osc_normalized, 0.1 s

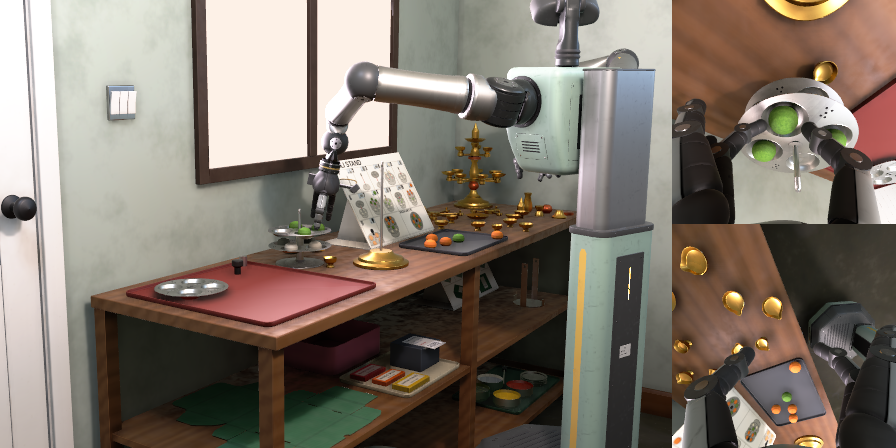R 489 -383 199, -1 0 -100, -100 0 1, 69, tips 0 -44 145, 23 101 131, 0 43 147, -23 101 131. L 532 471 119, 13 15 -98, -77 64 -1, 39, tips 0 30 145, 23 -89 139, 0 -27 146, -23 -87 140. Base. Camera -1413 1855 532, 79 -59 -17, -60 -80 0

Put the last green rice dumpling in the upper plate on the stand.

[0.000, 0.000, 0.000, 0.000, 0.000, 0.000, -0.10, 0.000, 0.000, 0.000, 0.000, 0.000, 0.000, 0.000, 0.000, 0.000, 0.000, 0.000, 0.000, 0.000, -0.004, 0.016, 0.000, 0.000, 0.000, 0.23, 0.000, 0.000, 0.000, 0.000, -0.014, -0.013, 0.000, 0.000, 0.000, 0.000, -0.018, -0.013, 0.000, 0.000, 0.000]
